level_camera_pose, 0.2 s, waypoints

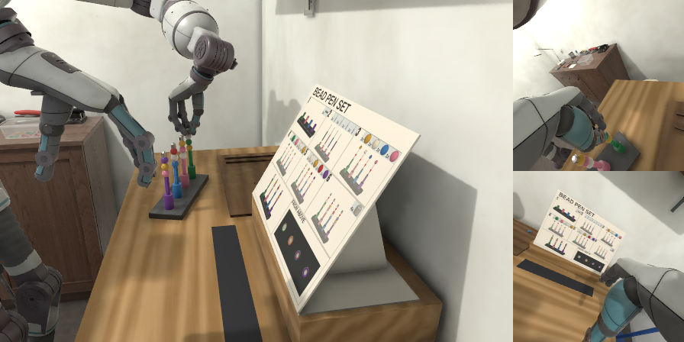R -226 193 498, 0 100 0, 100 0 -1, 119, tips 21 -14 152, 30 130 154, 6 130 155. L -204 306 1123, 1 100 0, 89 0 -45, 0, tips 24 -49 153, 34 -70 154, 8 -67 153. Base. Camera 482, 0 37 93, 100 1 0
R444548375500600500600500499119t500500500i500500500m500500500 L449576531501600500589500455000t500500500i500500500m500500500 B500500500

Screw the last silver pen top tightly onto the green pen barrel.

R443548375500600500600500499119 L449576531500600500595500468000t498491497i499504499m500502499
